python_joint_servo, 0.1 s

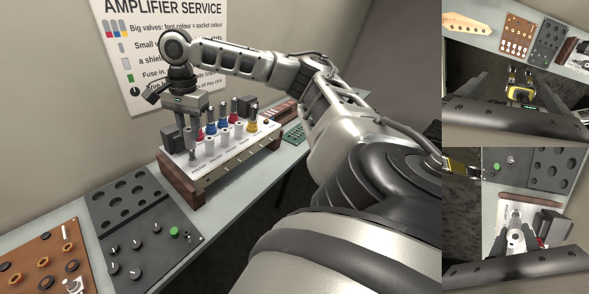R joints 96 62 -82 104 96 -102 -64, 427 -298 238, 0 0 -100, 96 30 0, 31. L joints 165 9 -144 56 162 -115 26, 373 155 578, 0 0 -100, 0 -100 0, 110. Torso joints 484. Base. Head -48 38. Camera 98 -64 496, 53 -59 -61, -74 -67 0
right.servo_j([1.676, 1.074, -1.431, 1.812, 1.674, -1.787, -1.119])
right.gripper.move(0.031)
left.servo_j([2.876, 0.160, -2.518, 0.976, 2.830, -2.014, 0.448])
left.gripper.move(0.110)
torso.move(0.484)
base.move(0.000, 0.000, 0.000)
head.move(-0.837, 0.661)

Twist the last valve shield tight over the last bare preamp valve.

right.servo_j([1.675, 1.074, -1.430, 1.807, 1.678, -1.787, -1.122])
right.gripper.move(0.000)
